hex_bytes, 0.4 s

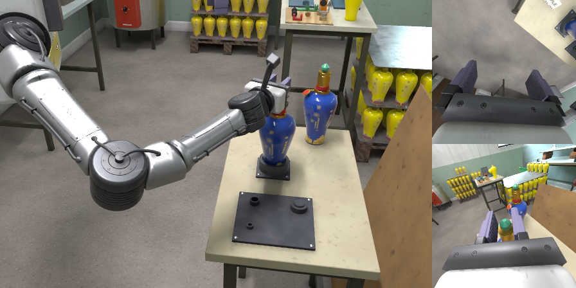R 161 454 993, 52 0 85, 85 0 -52, 28. L 4 345 1307, 0 100 0, 23 0 -97, 94. Camera 724, 0 54 84, 100 0 0

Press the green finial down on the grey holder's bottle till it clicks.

8DF80785F800800800985800800800800800800000
